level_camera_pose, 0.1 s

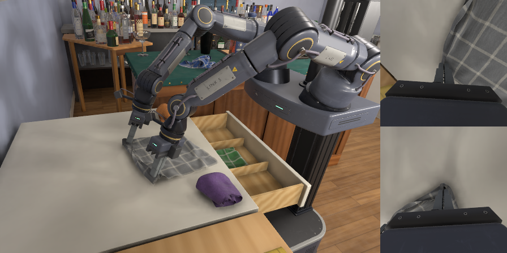R -198 489 762, -34 93 -15, -9 12 99, 2. L -84 490 583, -34 93 -15, 55 33 76, 2. Base. Camera 1301, 2 49 87, 100 -4 0
R450622441466593485491512599002 L479623396466593485555533576002 B500500500

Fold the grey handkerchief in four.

R449624440466593485491513599004 L478623395466593485555533576000
